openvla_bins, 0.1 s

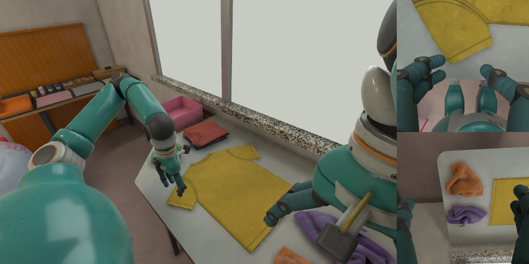R 155 140 227, 8 82 56, -64 -39 66, 126, tips 0 -75 146, 12 74 147, -12 74 147. L -80 181 654, 8 83 56, 64 39 -66, 46, tips 0 32 146, 12 -31 147, -12 -31 147. Base. Camera 598, -8 -83 -56

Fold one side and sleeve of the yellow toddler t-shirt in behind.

128 128 128 128 128 128 255 128 128 128 128 128 128 128 128 128 127 133 131 128 128 128 62 128 122 126 128 132 127 128 132 127 128 128 128
